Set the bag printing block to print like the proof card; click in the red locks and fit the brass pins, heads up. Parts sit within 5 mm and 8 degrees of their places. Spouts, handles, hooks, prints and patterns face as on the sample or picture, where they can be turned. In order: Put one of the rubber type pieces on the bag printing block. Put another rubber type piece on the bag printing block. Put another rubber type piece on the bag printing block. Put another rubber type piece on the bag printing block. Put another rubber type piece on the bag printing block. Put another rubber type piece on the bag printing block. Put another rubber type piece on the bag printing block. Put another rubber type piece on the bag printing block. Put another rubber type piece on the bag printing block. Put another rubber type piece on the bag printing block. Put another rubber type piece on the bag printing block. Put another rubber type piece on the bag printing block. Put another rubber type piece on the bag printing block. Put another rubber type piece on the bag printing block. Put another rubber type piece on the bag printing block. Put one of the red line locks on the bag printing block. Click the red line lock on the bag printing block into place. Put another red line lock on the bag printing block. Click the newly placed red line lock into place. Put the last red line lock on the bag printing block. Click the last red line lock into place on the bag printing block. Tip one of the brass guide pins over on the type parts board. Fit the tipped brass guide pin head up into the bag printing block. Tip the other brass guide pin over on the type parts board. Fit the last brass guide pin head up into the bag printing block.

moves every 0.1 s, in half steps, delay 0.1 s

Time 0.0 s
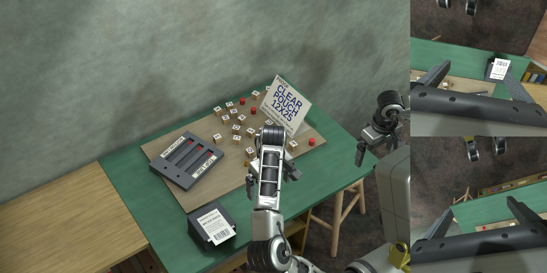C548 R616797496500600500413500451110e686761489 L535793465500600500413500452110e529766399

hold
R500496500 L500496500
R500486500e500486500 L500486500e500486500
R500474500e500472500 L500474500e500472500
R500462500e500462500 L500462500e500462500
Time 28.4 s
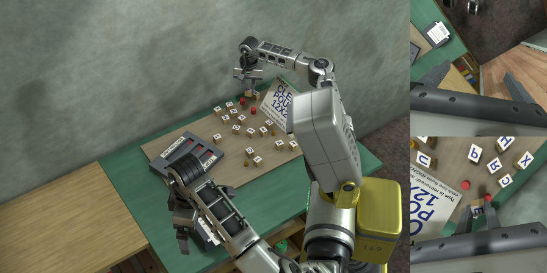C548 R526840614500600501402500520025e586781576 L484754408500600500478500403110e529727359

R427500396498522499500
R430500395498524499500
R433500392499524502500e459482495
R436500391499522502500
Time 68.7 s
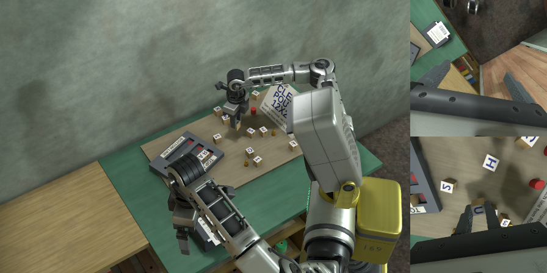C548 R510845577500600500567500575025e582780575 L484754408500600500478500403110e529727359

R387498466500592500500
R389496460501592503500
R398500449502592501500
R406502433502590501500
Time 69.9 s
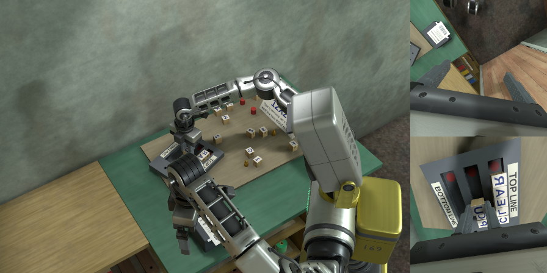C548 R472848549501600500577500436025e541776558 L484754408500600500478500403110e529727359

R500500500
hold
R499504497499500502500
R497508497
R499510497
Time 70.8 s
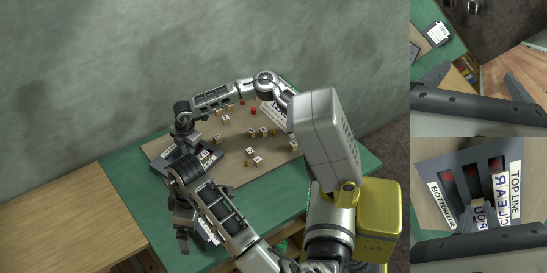C548 R471851549500600500577500437025e540778558 L484754408500600500478500403110e529727359

R501510498
R500506500
hold
hold
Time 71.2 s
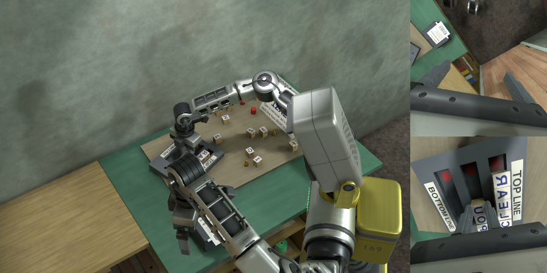C548 R471853548500600500577500437025e540779558 L484754408500600500478500403110e529727359

R500500500500500500510
R500500500500500500506
hold
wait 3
R500486500
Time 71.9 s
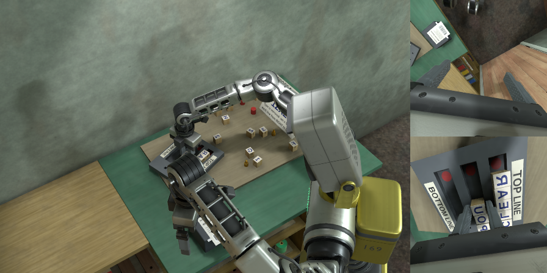C548 R471853548500600500577500437031e540779558 L484754408500600500478500403110e529727359

R500472500
R501468503500492500500
R506474507500480500506
R513484520500456500500
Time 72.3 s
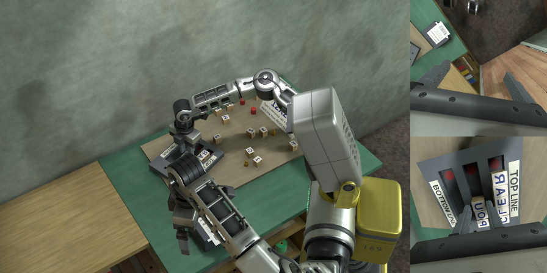C548 R471848549500600500580500440031e541776559 L484754408500600500478500403110e529727359

R519494533500434500500
R527500545500420500500
R532502549500412500500
R534500550500410500500
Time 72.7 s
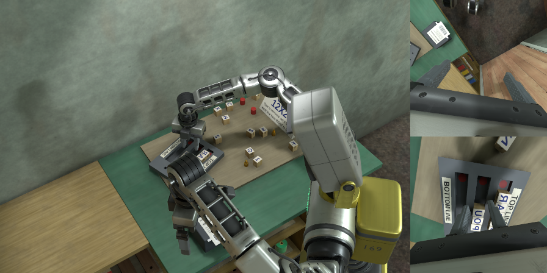C548 R476847556500600500599500485037e548777563 L484754408500600500478500403110e529727359

R534500550500410500500
R536500551500410500500e535500520
R535500553500410500500
R533500552502410501500
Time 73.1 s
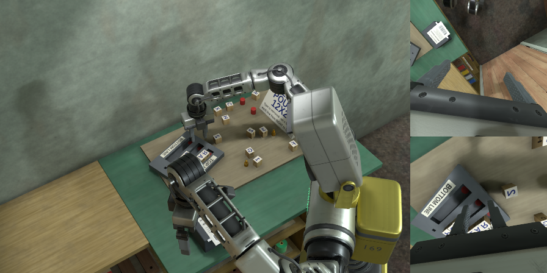C548 R484847567500600500587500549037e555778568 L484754408500600500478500403110e529727359

R534500550502410501500
R536500551501408498500
R535500553501410498500
R533500552500410500500
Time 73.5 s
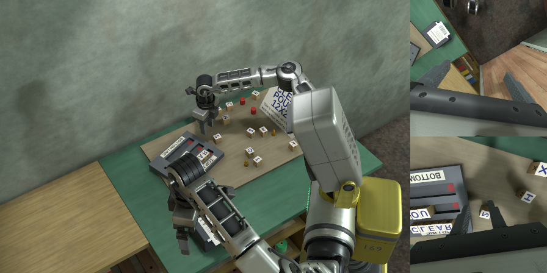C548 R490847577500600500546500589037e561779570 L484754408500600500478500403110e529727359

R533500552500410500500
R533500552500410500500
R533500552500410500500e521498506
R531500553500408500500
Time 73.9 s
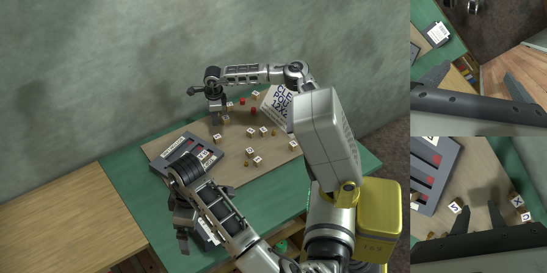C548 R498847589500600500474500597037e568780573 L484754408500600500478500403110e529727359

R530500555500408500500
R530500555500410500500
R528500554500410500500
R525500555500410500500
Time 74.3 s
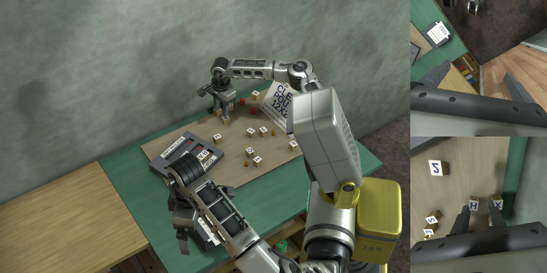C548 R504847600500600500425500566037e571781573 L484754408500600500478500403110e529728359

R525502555502410501500
R523508552502410501500
R518516546501416498500
R512518530501434498500
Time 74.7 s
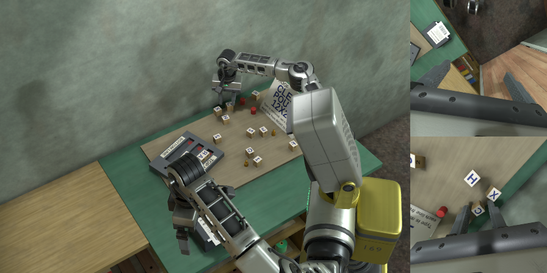C548 R510848612500600500400500499037e569783573 L484754408500600500478500403110e529727359

R505514515500456500500
R502508507500478500500
R501502503
R500500500
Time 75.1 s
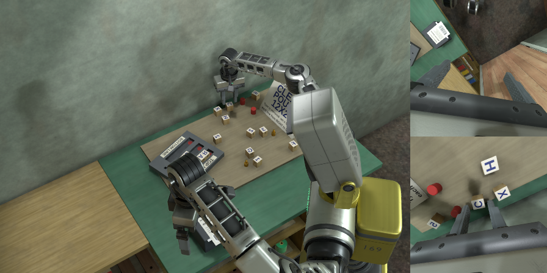C548 R511850616500600500404500472037e568785573 L484754408500600500478500403110e529728359

hold
R500502500
R500514500
R501528498
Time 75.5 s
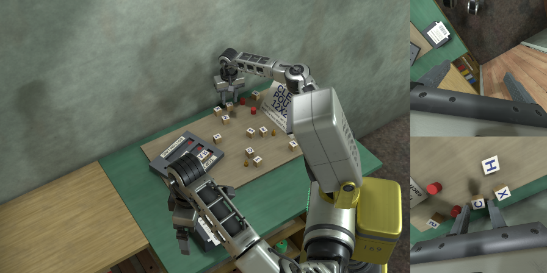C548 R511851616500600500404500472037e568785573 L484754408500600500478500403110e529728359

R501530498
R500522500
hold
R500502500
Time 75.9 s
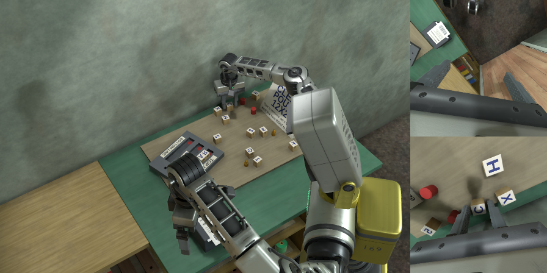C548 R511856615500600500404500472037e567787573 L484754408500600500478500403110e529728359

hold
R500500500502500501463
hold
hold
hold
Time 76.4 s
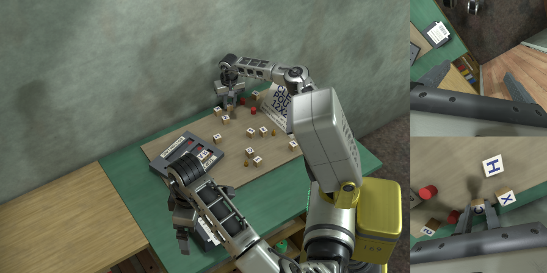C548 R511856615500600501404500472025e568787573 L484754408500600500478500403110e529728359

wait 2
R500486500
R500470500
R498450495500510500500e506476500
R494440487500526500500e510472502
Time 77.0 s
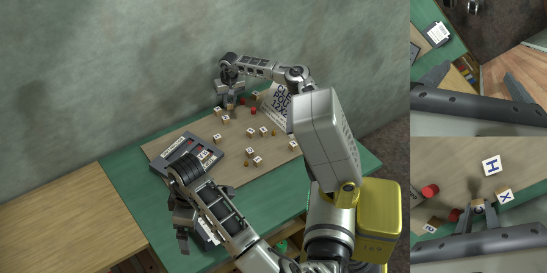C548 R511853615500600501404500472025e569786573 L484754408500600500478500403110e529727359

R486452475500550500500e508480501
R479472466498570499500e501488498
R475488460498580499500e499492497
R475498456500584500500e496492499
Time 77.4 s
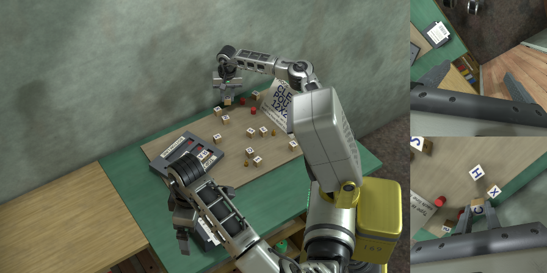C548 R509843611500600500400500505025e570781573 L484754408500600500478500403110e529727359

R473502453500586500500
R473500455499586502500
R473500455499586502500
R473500455500588500500
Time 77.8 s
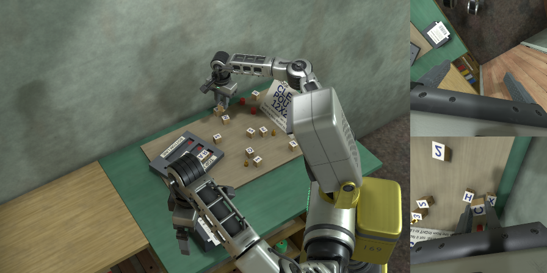C548 R502843600500600500427500568025e569780573 L484754408500600500478500403110e529727359

R473500453500588500500
R475500454500586500500
R475500456500586500500
R475500456500588500500
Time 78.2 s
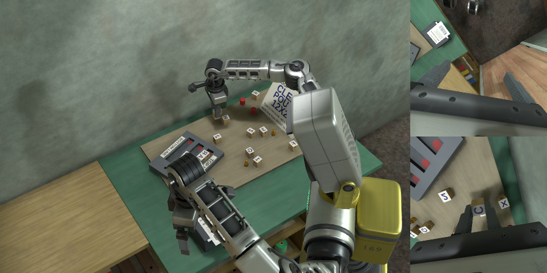C548 R497843591500600500474500597025e567779572 L484754408500600500478500403110e529727359

R473500455500588500500e480490492
R473500455499588502500e480488492
R473500455499586502500
R475500454500586500500
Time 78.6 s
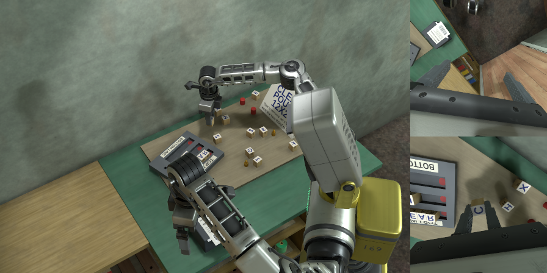C548 R492843582500600500537500593025e562778571 L484754408500600500478500403110e529727359

R473500453500588500500
R473500455500588500500
R473500455498586499500
R475500456498586499500
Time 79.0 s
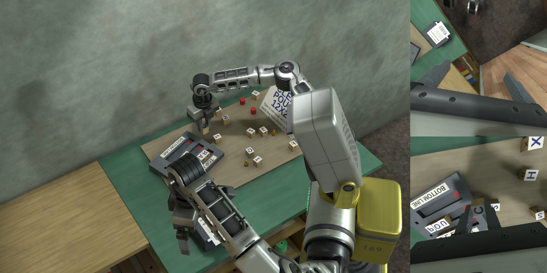C548 R486843572500600501585500552025e557777569 L484754408500600500478500403110e529727359

R475500456500588500500
R473500453500588500500e472488483
R473504455500586500500
R474508457500584500500
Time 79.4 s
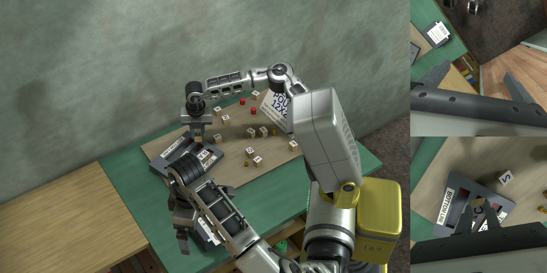C548 R480843562500600500600500491025e551776565 L484754408500600500478500403110e529727359

R480518464500574500500
R485524473499558502500
R491522486499534502500
R498516495500516500500
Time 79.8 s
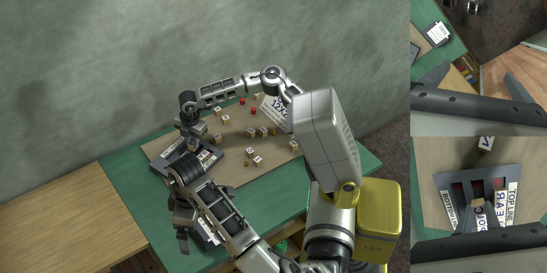C548 R476846554500600500581500442025e546776562 L484754408500600500478500403110e529727359

hold
hold
hold
R500502500
R499506497
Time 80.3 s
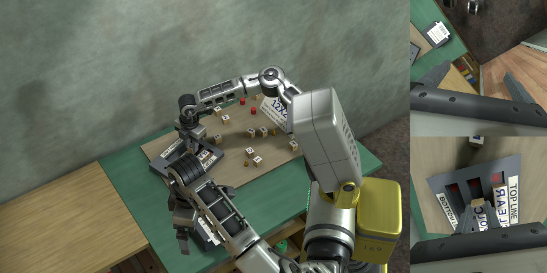C548 R475849554500600500577500436025e545777562 L484754408500600500478500403110e529727359

R497510497500502500500
R497510497
R499512497
R500512500
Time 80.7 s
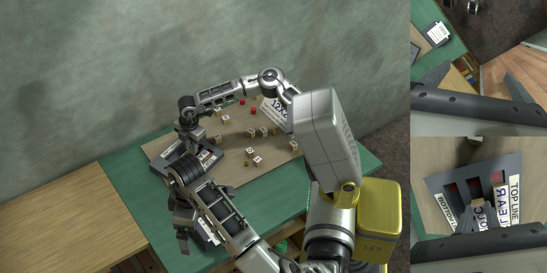C548 R475850553500600500577500436025e544778561 L484754408500600500478500403110e529727359

R500512500
R498510499
R499510497
hold
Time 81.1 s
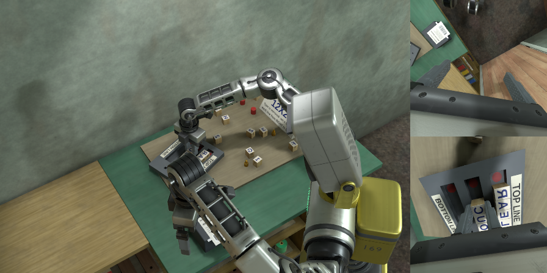C548 R475853553500600500577500436025e544779561 L484754408500600500478500403110e529727359

R500502500
R500502500
hold
R500502500500500500510
R500502500500500500506
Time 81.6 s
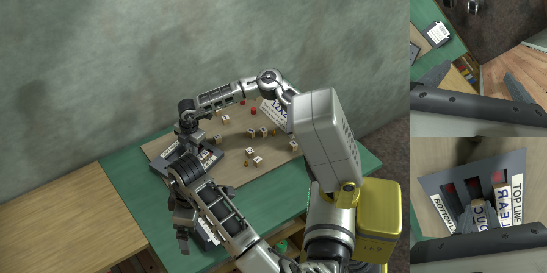C548 R475853553500600500577500436025e544779561 L484754408500600500478500403110e529727359

hold
hold
hold
hold
R500486500
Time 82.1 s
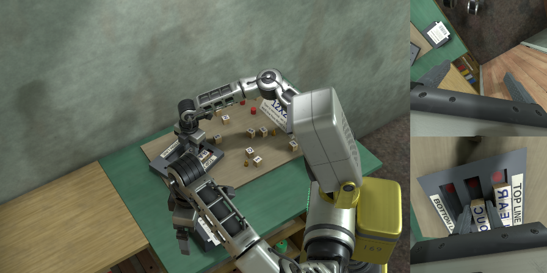C548 R475854553500600500577500436031e544779561 L484754408500600500478500403110e529727359

R500470500
R503458503500498500500
R506458511500492500506
R522472532500476500500
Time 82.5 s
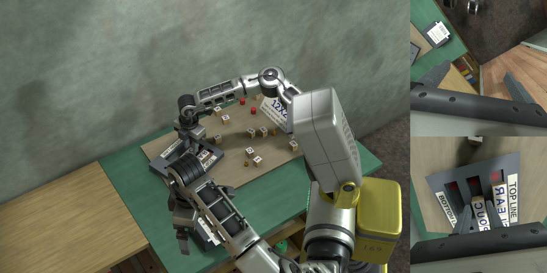C548 R475847553500600500577500437031e545777561 L484754408500600500478500403110e529727359

R541490555500458500500
R560500582500442500500
R571500599500432500500e573504538
R577504606500428500500e573504533
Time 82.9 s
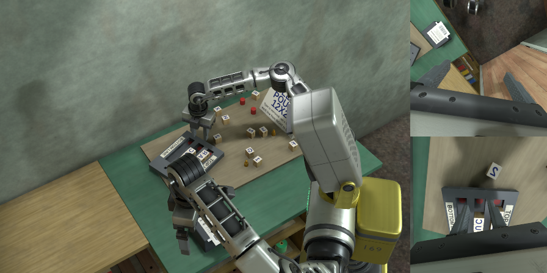C548 R485845567500600500594500466037e554776567 L484754408500600500478500403110e529727359

R577508606500428500500
R575518603501430498500
R568524594503434499500
R550522569502448501500
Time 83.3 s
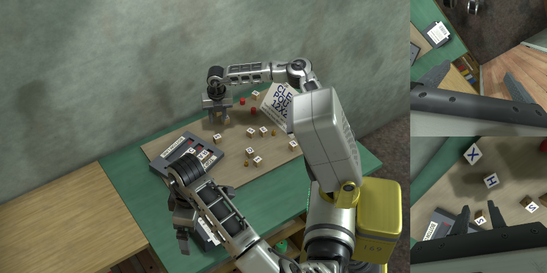C548 R503848591500600500597500522037e571779574 L484754408500600500478500403110e529727359

R532516545500466500500
R513508520500482500500
hold
R500500500
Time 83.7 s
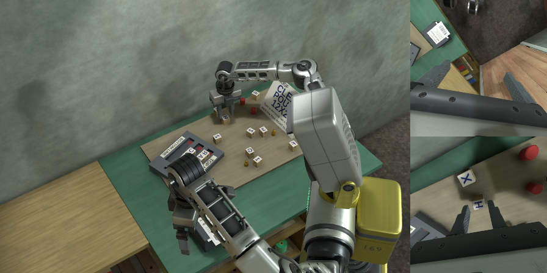C548 R507850597500600500592500538037e574781574 L484754408500600500478500403110e529727359

hold
R500502500
R500516500
R501528498
R501528498
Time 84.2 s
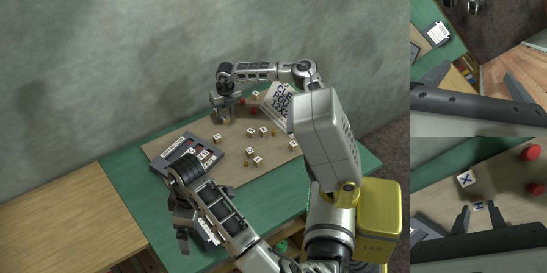C548 R507852597500600500593500538037e574781574 L484754408500600500478500403110e529727359

R500520500
R500512500
hold
hold
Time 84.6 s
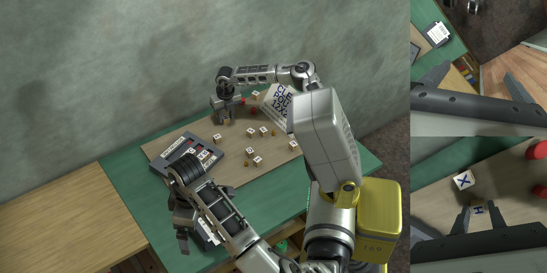C548 R507856597500600500593500538037e573782574 L484754408500600500478500403110e529727359

R500500500500500500463
hold
hold
hold
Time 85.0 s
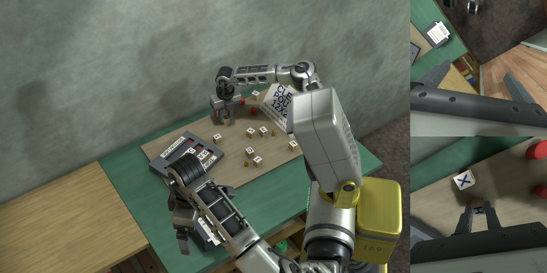C548 R507856597500600500593500538025e573782574 L484754408500600500478500403110e529727359

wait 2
R500488500
R499472497501496498500
R492452488500480500500
R482442476500460500500
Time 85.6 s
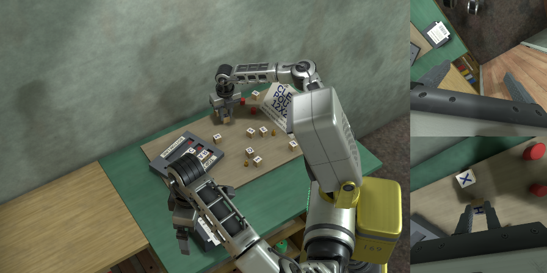C548 R507852596500600500591500541025e574782574 L484754408500600500478500403110e529727359

R472450463500440500500
R465468452501426498500e477482493
R461486446500420500500e469484492
R459496445500420500500
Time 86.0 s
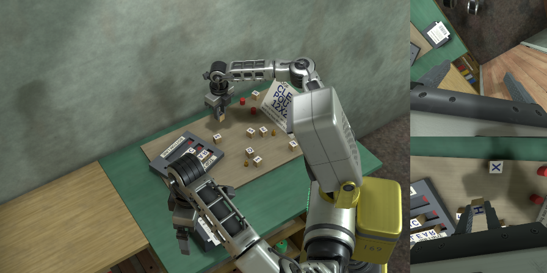C548 R499843586500600501558500582025e570778573 L484754408500600500478500403110e529727359

R462502444500420500500
R462502444500418500500
R461500446498418499500
R459500445498420499500
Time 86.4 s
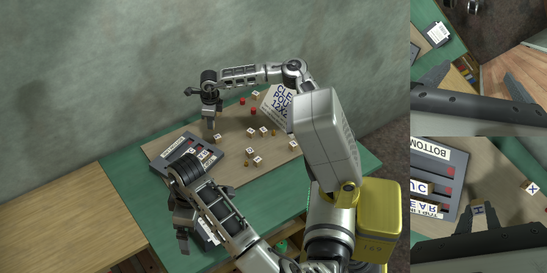C548 R491843575500600500501500600025e562777571 L484754408500600500478500403110e529727359

R459506445500420500500
R461512446499418502500
R462518449499420502500
R466524454500428500500e461506480
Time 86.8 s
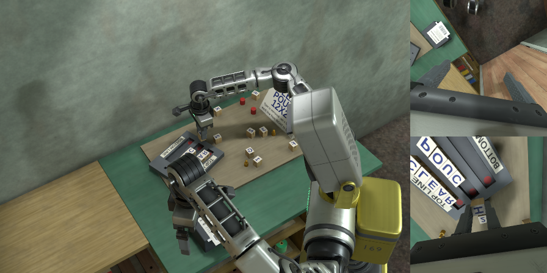C548 R484845564500600500451500587025e556778568 L484754408500600500478500403110e529727359

R475520466500446500500e468502483
R487514480500464500500
R495506490500482500500
hold
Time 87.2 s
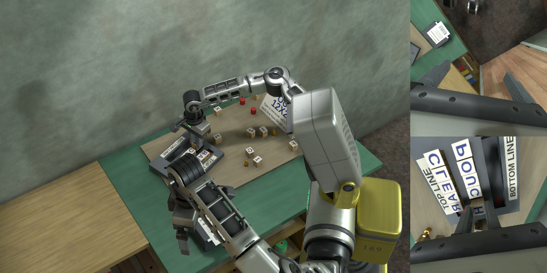C548 R479849558500600500423500564025e549779565 L484754408500600500478500403110e529727359

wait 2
R498502499
R497504497500498500500
R497508497
R499510497
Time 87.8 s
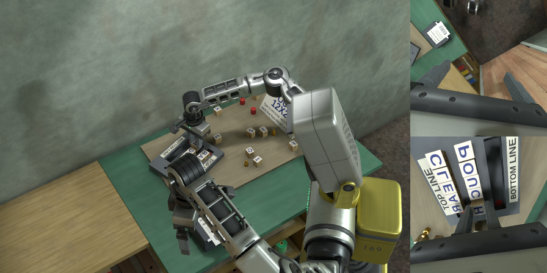C548 R479849558500600500423500563025e549779564 L484754408500600500478500403110e529727359

R500512500
R501512498
R499512497
R499510497
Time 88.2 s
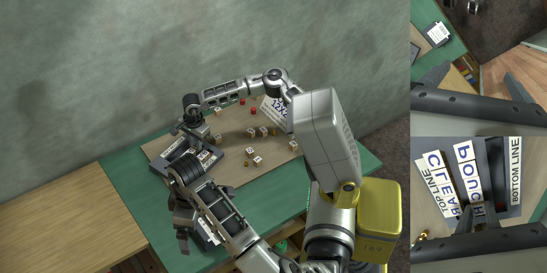C548 R479851557500600500422500563025e548780564 L484754408500600500478500403110e529727359

R498508499
hold
R500502500
hold
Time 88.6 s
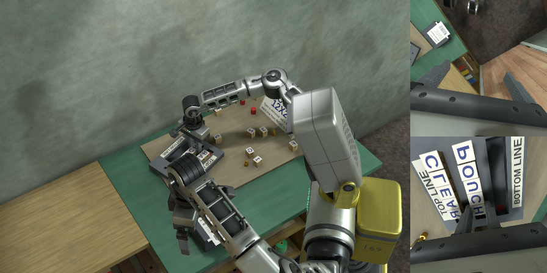C548 R478853557500600500422500563025e548781564 L484754408500600500478500403110e529727359

hold
R500500500500500500510
R500500500500500500506
hold
hold
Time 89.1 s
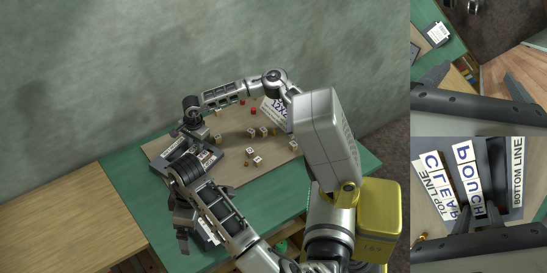C548 R478853557500600500422500563031e548781564 L484754408500600500478500403110e529727359

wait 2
R500488500
R500476500
R500466500
R504468500500496500506
